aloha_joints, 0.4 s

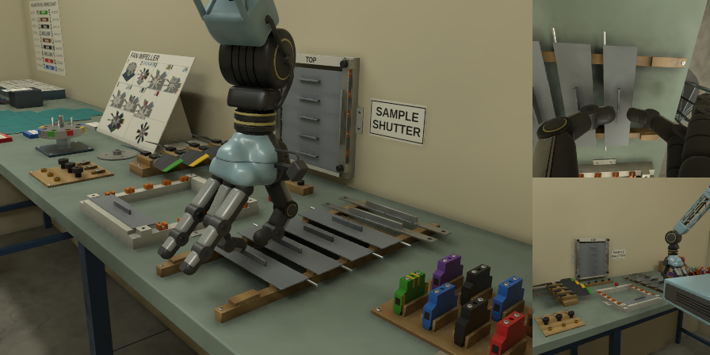R joints 55 41 49 125 -51 41 -159, 543 -136 896, -6 -1 -100, -98 -17 6, 16, tips 0 -21 157, 30 122 159, 0 19 160, -30 122 159. Torso joints 522. Camera 214 -790 1225, 46 84 -29, 88 -48 0
[0.960, 0.715, 0.852, 2.190, -0.898, 0.719, -2.771, 0.11, 0.000, -0.021, 0.157, 0.030, 0.122, 0.159, 0.000, 0.019, 0.160, -0.030, 0.122, 0.159, 0.522]

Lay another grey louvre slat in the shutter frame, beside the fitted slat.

[0.950, 0.722, 0.841, 2.189, -0.910, 0.712, -2.761, 0.11, 0.000, -0.021, 0.157, 0.030, 0.125, 0.156, 0.000, 0.019, 0.160, -0.030, 0.126, 0.156, 0.522]
